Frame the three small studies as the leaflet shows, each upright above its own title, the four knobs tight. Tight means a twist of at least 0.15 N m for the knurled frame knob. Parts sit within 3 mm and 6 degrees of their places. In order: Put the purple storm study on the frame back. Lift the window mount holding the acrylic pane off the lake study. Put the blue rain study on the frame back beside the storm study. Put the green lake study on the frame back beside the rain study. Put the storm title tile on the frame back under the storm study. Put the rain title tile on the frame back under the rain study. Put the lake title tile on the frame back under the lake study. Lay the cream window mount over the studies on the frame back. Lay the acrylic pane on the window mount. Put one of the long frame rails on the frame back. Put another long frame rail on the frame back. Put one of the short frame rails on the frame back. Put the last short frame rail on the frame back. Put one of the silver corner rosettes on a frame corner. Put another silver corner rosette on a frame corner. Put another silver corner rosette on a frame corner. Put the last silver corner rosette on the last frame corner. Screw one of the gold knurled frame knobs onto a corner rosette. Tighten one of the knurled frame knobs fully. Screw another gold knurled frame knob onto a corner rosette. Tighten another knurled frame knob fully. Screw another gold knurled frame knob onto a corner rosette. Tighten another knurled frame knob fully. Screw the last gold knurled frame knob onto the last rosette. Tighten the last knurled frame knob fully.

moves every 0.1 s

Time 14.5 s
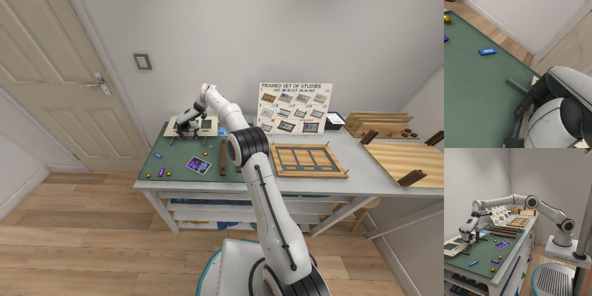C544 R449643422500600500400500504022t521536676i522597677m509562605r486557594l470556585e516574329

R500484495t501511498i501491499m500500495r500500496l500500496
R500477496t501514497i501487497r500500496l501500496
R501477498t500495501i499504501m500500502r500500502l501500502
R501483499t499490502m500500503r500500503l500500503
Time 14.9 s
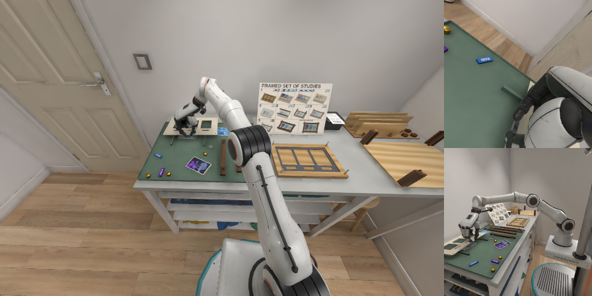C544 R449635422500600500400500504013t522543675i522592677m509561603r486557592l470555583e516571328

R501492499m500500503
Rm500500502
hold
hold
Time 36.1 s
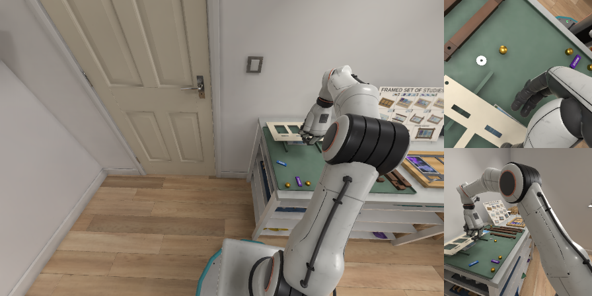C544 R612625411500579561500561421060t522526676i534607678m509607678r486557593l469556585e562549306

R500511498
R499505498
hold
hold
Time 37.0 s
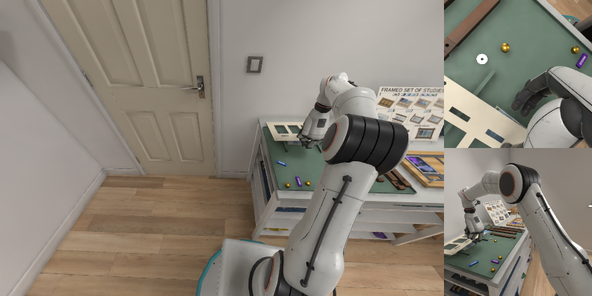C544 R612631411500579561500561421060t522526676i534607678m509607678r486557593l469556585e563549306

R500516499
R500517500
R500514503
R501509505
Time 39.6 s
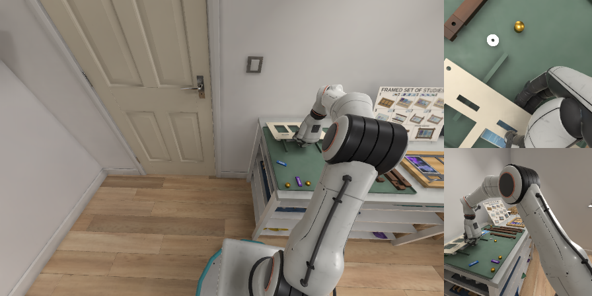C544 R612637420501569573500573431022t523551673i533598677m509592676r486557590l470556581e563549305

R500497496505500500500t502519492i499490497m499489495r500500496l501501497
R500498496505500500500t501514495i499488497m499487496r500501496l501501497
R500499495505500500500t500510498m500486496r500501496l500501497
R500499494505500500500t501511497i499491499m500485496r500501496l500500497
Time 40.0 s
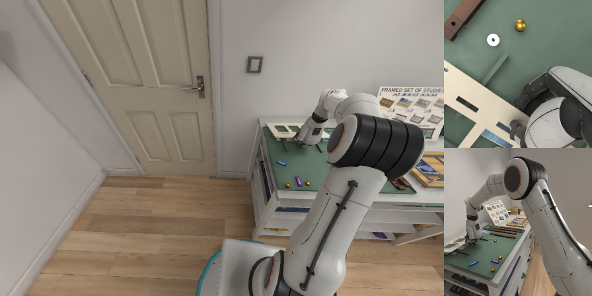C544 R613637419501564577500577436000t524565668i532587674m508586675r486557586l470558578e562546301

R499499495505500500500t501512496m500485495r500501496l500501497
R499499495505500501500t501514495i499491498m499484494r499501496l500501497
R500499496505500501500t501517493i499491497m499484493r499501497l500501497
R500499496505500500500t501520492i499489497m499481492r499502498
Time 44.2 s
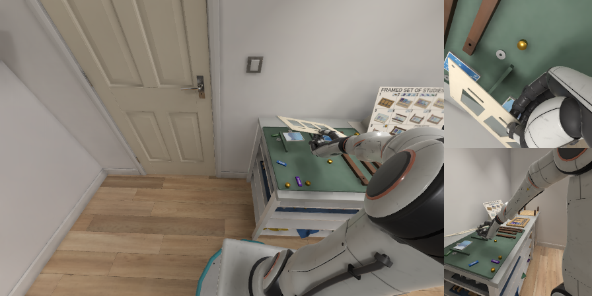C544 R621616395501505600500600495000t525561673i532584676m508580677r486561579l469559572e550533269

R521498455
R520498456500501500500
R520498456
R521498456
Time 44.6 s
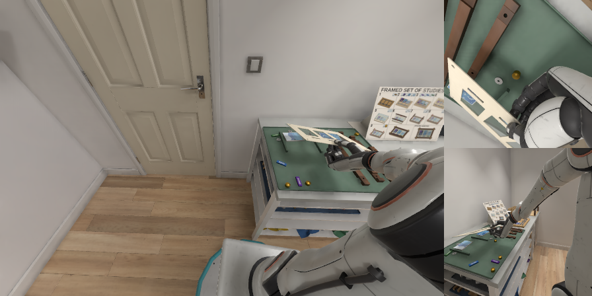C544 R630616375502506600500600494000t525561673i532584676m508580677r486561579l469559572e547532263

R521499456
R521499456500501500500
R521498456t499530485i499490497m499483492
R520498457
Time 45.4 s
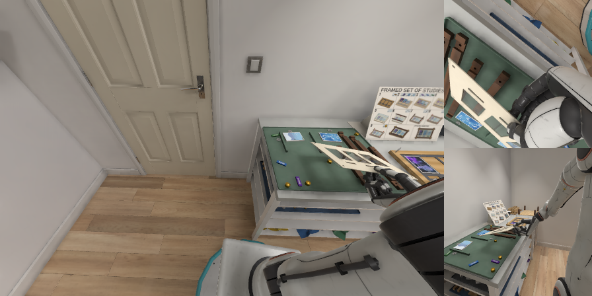C544 R647615337504508600500600492000t525561673i532584677m507580677r486561579l469559572e548532260

R520500457
R518503463500501500500
R515507471499500500500
R509512481498500500500
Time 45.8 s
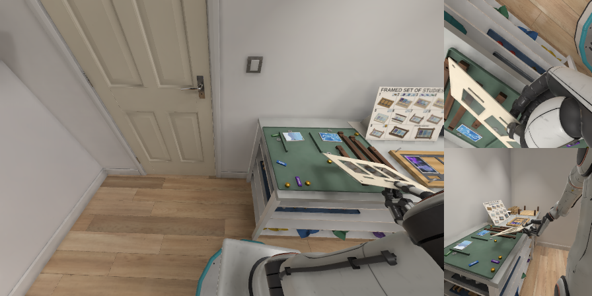C544 R654618322504510599500599490000t525561673i532584677m507580677r486561579l469559572e554533259

R504517490497501500500
R501520497495501501500t499531484
R500520499493500501500
R500519500492500500500
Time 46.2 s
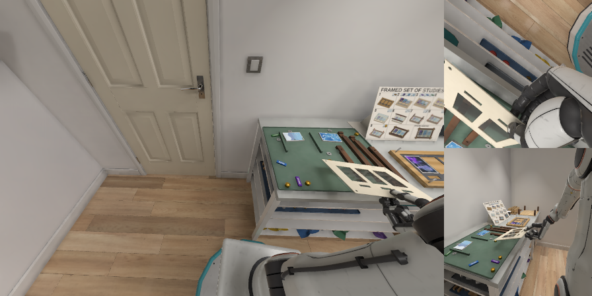C544 R655627320504519598499598481000t524562673i532584677m507581677r486561579l469559572e557534260

R500517500492501500500
R499516500491501501500
R499515500491500501500
R499513500491500501500t500528486m500480490
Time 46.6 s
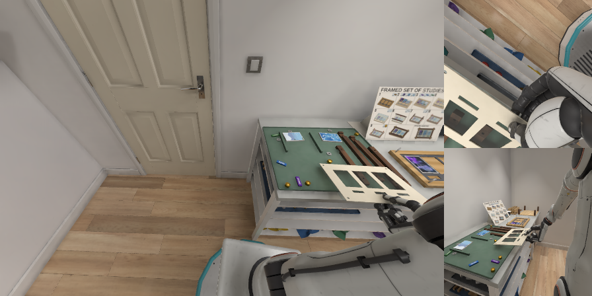C544 R655635320504532595499595468000t523563672i532583677m507583678r486561579l469559572e558534261

R499511500492500501500
R500508500493500500500
R500505500495500500500
R499502500m500478488
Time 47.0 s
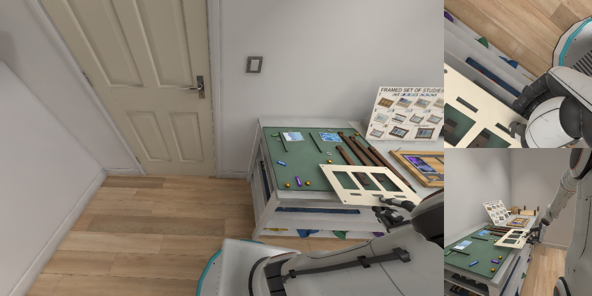C544 R655639320504540592499592460000t522564672i532584677m507583679r486561579l469559572e559534261

R499501500499501501500
hold
hold
hold
R499499500499500501500
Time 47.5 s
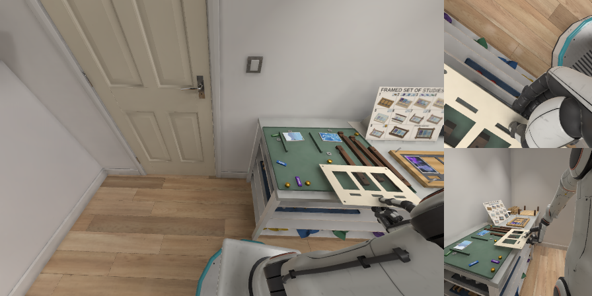C544 R655639320505540591498592460000t522564672i532584677m507583679r486561579l469559572e559534262

hold
R500499501499500501500
R500499501498500501500
R500500501495500501500
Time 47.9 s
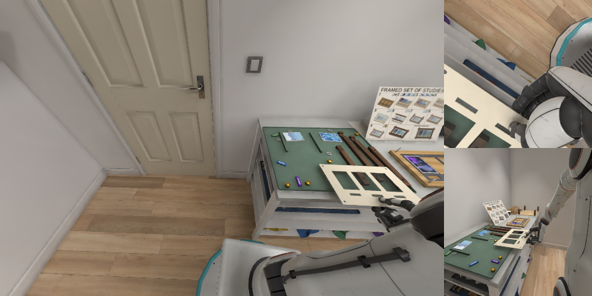C544 R655639320504543590498590457000t522564672i532584677m507583679r486561579l469559572e559534262

R499500502493500501500
R499500503493500501500
R500500504492500500500t501520491i499492497m500482491
R501500503492500500500t500507497i500497499m500494497
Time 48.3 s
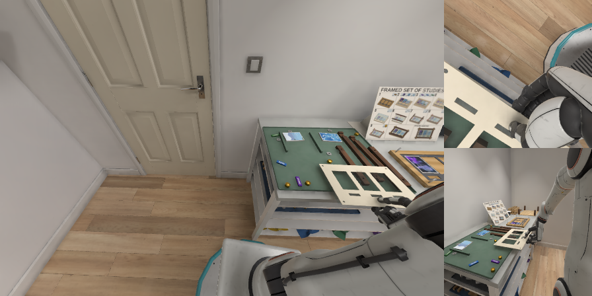C544 R656640321505553585498585447000t523565671i533585677m508584679r486561579l469559572e558534263

R500499503493500500500t500499500i500500499m499500500
R499498503494500501500t500498501i500500499m499500500
R500497504494499501500t500497500i500500499m500500499
R500498504494499500500t500498500i500501500m500501499
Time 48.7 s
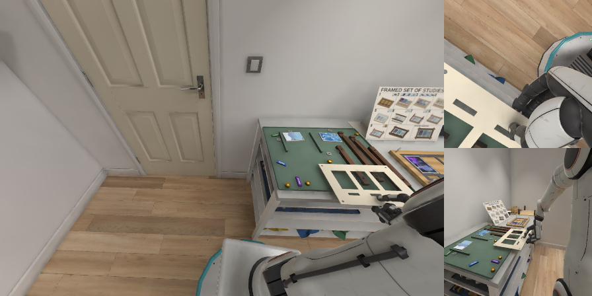C544 R656640322504561579497579439004t522562672i533588677m507587679r486561579l469559572e559534264

R499498504494500500500t500491501i500505500m500505499r500499502l500499502
R500497503494500500500t499479504i500512501m501509499r500496504
R500497503494500500500t499480504i500513501m502509498r500498508l501497507
R500498503495500500500i500510501r500499506l501498505
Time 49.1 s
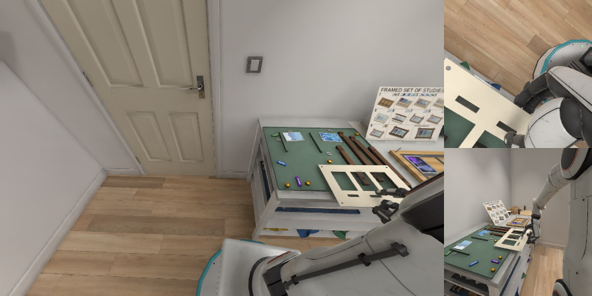C544 R656640323504567574497574433036t521542676i533601678m508598678r486558586l469556577e559534266

R500498503495500500500t500493501i501507500m502503498r500500504
R499498503495500500500t500491500i501510499m501507498r500500503l500500502
R499498503496500500500t500487501i500515499m501513499r500500503l500500502
R500498503496500500500i500513499m500511499r500500503l501500502
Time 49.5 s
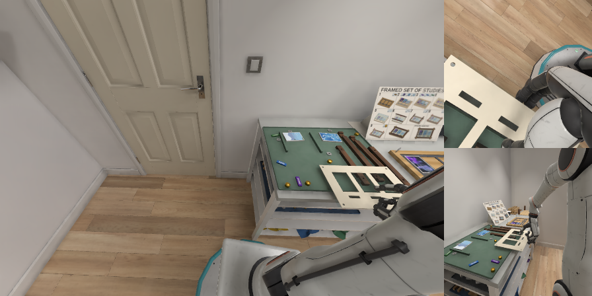C544 R656640324504572569497569428062t521530677i534616677m510610677r486558590l469556580e560535267

R500499503496500501500m500507500r500500503l501500502
R500499503496500501500i500499500m500502500r500500503l501500502
R499499503496500500500t500499500i500492501m500499501r500500503l500500503
R499499502496500500500i500490501m499496501
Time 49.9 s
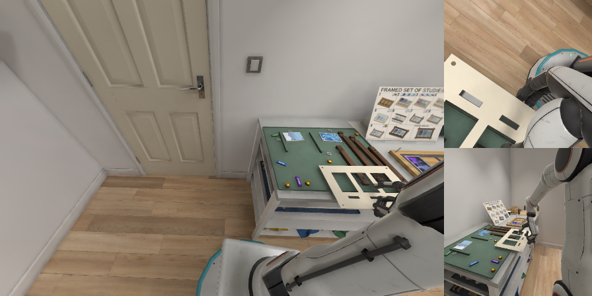C544 R656640325503577564496564424067t521526677i534616678m510613677r486557594l470556584e562535269

R500499501497500500500i500490501m499494501
R499499496497500500500i500493500
R498499491i500495500
R499498485m500499500
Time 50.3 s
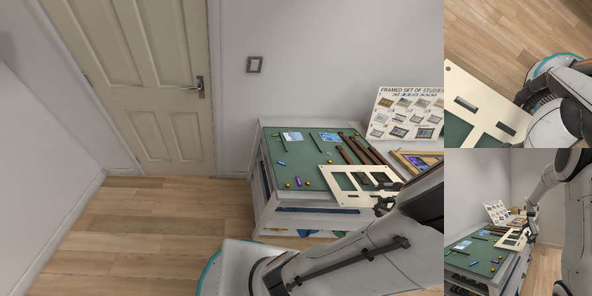C544 R655640322503579562496562422060t521526677i534608678m509608678r486557594l469556584e562535269

R499496481
R499491481502500500500
R498486483504500500500i500501500
R499482486506500500500i500501500
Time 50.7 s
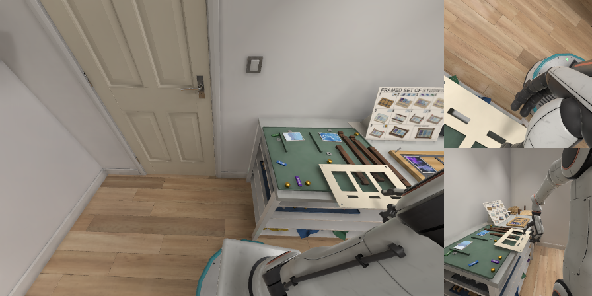C544 R655636315503576565496565424060t521526677i534607678m509607678r486558594l469556584e558534266

R499480489506500500500i499500500
R499485493505500500500i500499500
R499490496504500500500
R499495498
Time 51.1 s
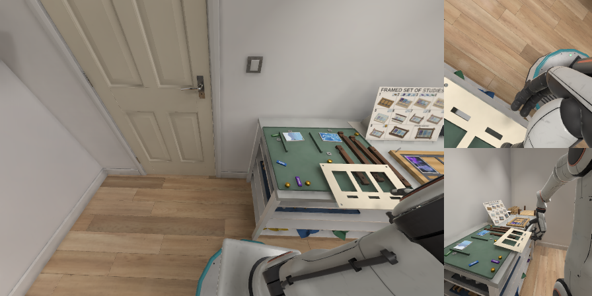C544 R655630313504571571496571429060t521526677i534607678m509607678r486557594l469556584e554533263

hold
hold
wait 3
R499501501
hold
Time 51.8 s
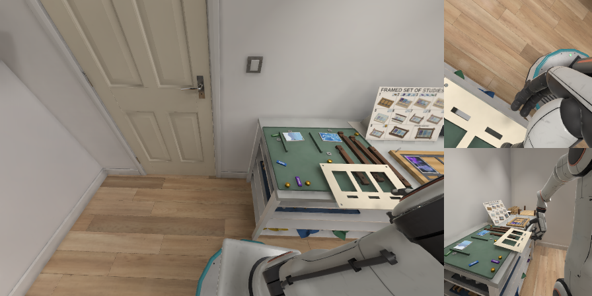C544 R655630313503571571496571429060t521526677i534607678m509607678r486557594l469556584e554533263

hold
hold
R500491500
R500484500
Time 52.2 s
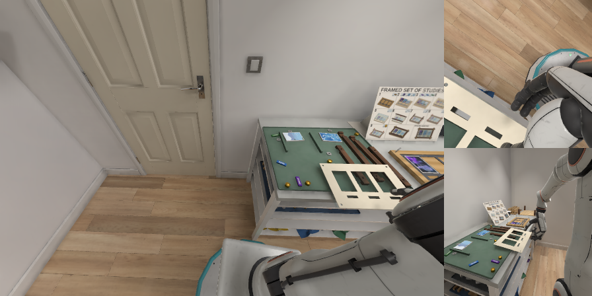C544 R655629313503571571496571429060t521526677i534607678m509607678r486558594l469556584e554533263

R499487500
hold
hold
R500500500
Ri500501500
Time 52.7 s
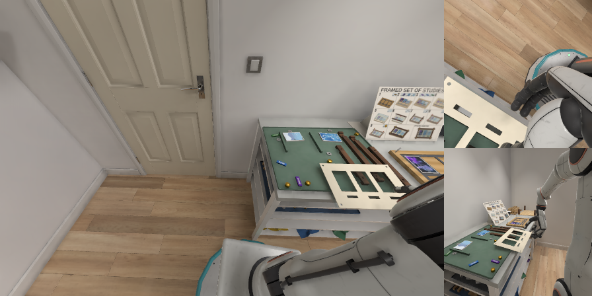C544 R655625313503571571496571429059t521526677i534607678m509607678r486558594l469556584e553533263

Rt500495500i499506501m499494497
Rt500483502i496520503m498472482
Rt500471501i492527501m498462459
Rt501471499i492531497m501465439
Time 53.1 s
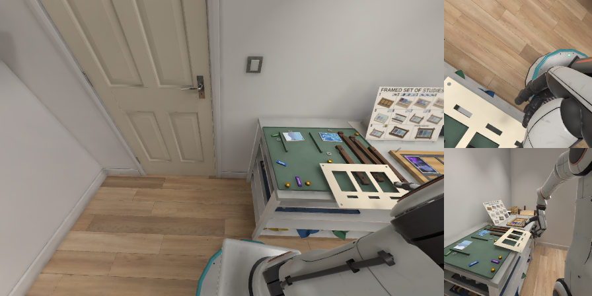C544 R655625313503571571496571429078t521503679i528632680m507571645r486558594l469556584e553533263

Rt501476496i492521495m501483456
Rt500486497i497511497m501496474
Ri498503499m501500490
Ri499504499
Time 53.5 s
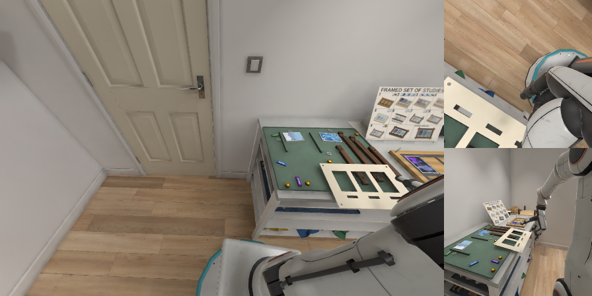C544 R655625313503571571496571429099t521484675i523647677m509562606r486558594l469556584e553533263

hold
hold
B500497500
B501491500
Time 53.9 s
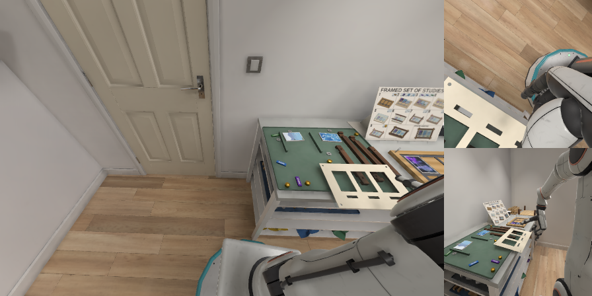C544 R655625313504571571496571429100t521484675i522649676m509562606r486558594l469556584e553533263

B502484500
B502477500
B502471501
B503465501
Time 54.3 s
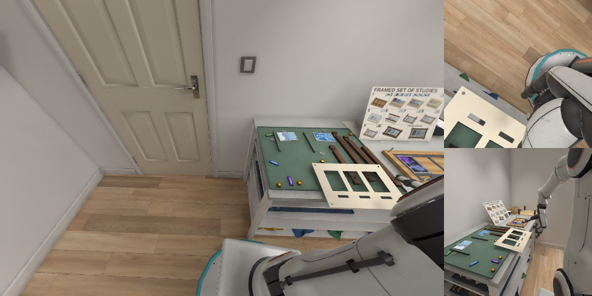C544 R655625313504571571496571429100t521484675i522649676m509562606r486558594l469556584e551533263

B504460500
B504454500
B505449501
B505445501
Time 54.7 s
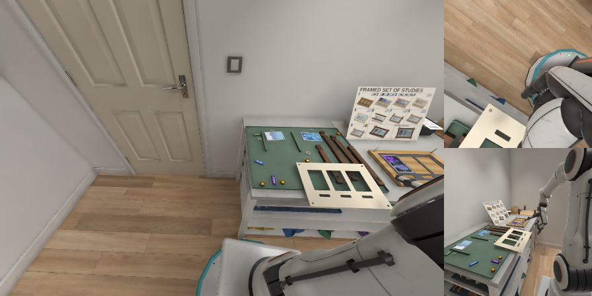C544 R655625313504571571496571429100t521484675i522649676m509562606r486558594l469556584e550533263

B505440501
B506436501
B506434501
B506432501
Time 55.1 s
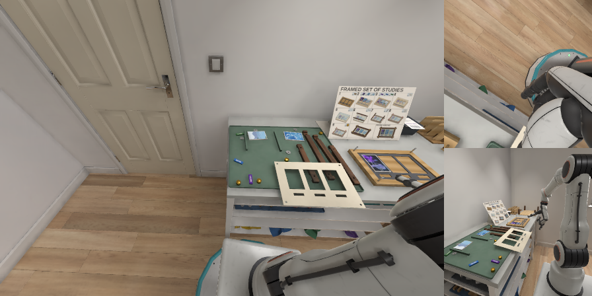C544 R655625313503571571496571429100t521484675i522649676m509562606r486558594l469556584e550533263

B506429501
B507427501
B507427500
B507427500
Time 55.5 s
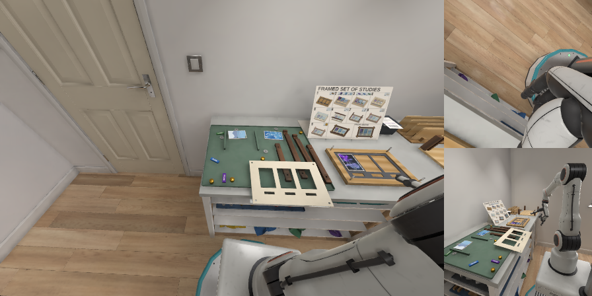C544 R655626313503571571496571429100t521484675i522649676m509562606r486558594l469556584e549533263

B507428501
B507428501
B506430501
B506433501
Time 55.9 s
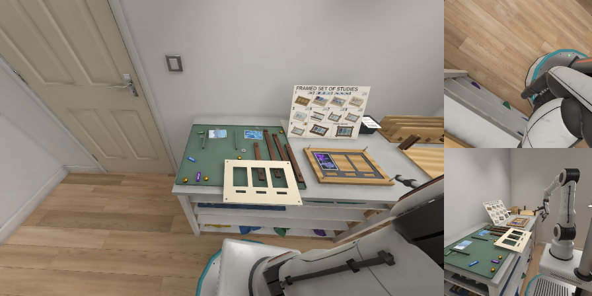C544 R655625313503571571496571429100t521484675i522649676m509562606r486558594l469556584e550533263

B506435501
B505439501
B505442501
B505447501
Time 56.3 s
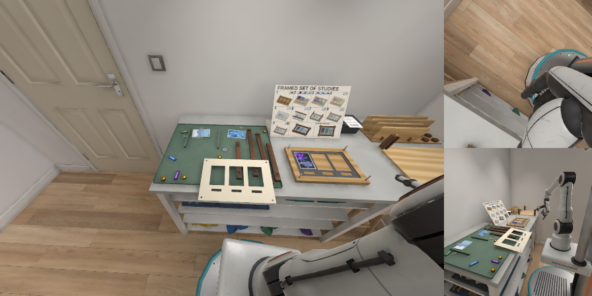C544 R655625313503571571496571429100t521484675i522649676m509562606r486558594l469556584e550533263

B505452500
B504457500
B503463501
B503469501
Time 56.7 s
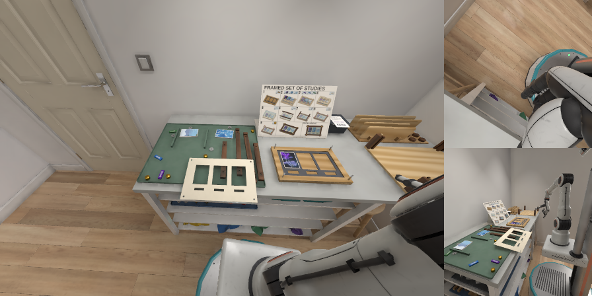C544 R655626313503571571496571429100t521484675i522649676m509562606r486558594l469556584e551533263

B502476500
B502482500
B501488500
B500494500
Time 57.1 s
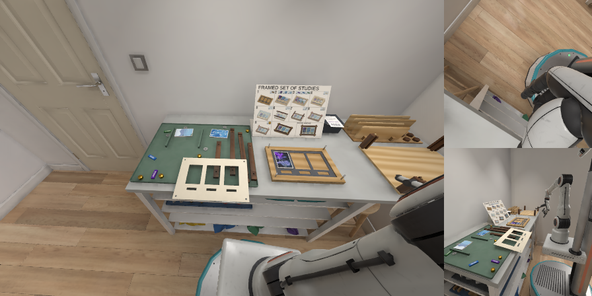C544 R655626313503571571496571429100t521484675i522649676m509562606r486558594l469556584e553533263

R499499500
hold
hold
hold
hold
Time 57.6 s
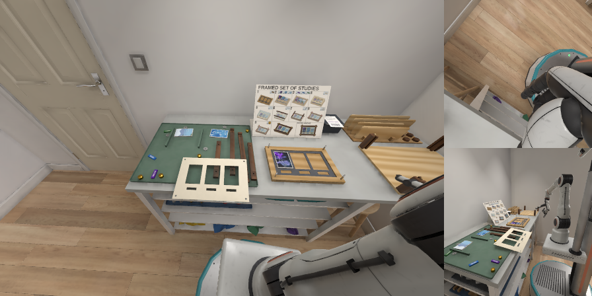C544 R655625313503571571496571429100t521484675i522649676m509562606r486558594l469556584e553533263

R494499505500497499500t500502501i499492502
R486499511499493498500t500507502i499486502
R475499520498486496500t500511501i500483501
R466498528498481495500t500513501i500488500
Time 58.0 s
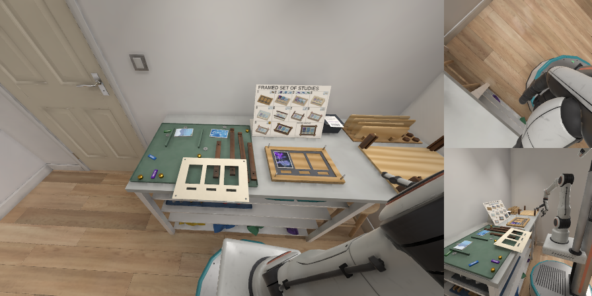C544 R647625319496572569510569428083t521492677i521631678m509562606r486558594l469556584e549533262

R458498535498477494500i500489500
R454498539498474493500i500487500
R452499540498474492500t500504498i500488500
R452499540498474493500t500509499i500488500
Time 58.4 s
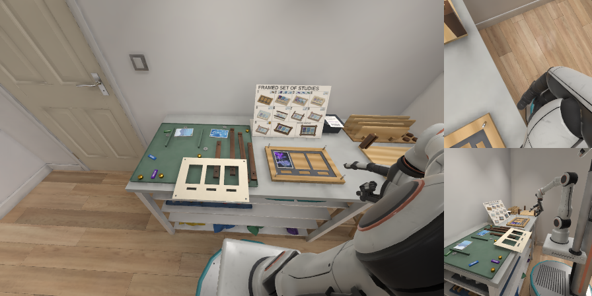C544 R626625336479576561544563436065t521502677i521616678m509562606r486558594l469556584e540532259

R452498540498473493500t500511500i500489500
R452498540498473493500t500512500i500495500
R451499541499473493500t500512500i500496500
R452498541500473493500t500511500
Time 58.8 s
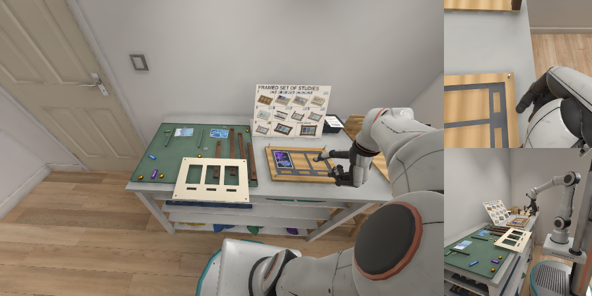C544 R605625352467582547573554458046t521518677i521608678m509562606r486558594l469556584e537532255

R451498541500473493500t500499500i500499500
R451499541500474493500t501508500i501489499m500500498r500500498l501500499
R451499541500474493500t500502500i500499500m499500500r500499500l501500500
R450498542500473493500t500506500i500502500m500500501
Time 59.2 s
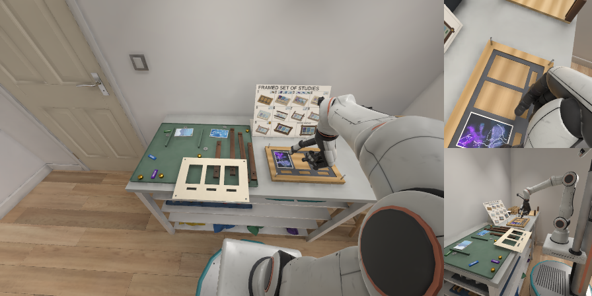C544 R583625369462587530590543489038t522523677i522603678m509562605r486557594l470556584e539532256

R449498542501473493500m500500501r500500501
R449499541501473494500
R449499541501473493500
R449499542501474493500t500501500
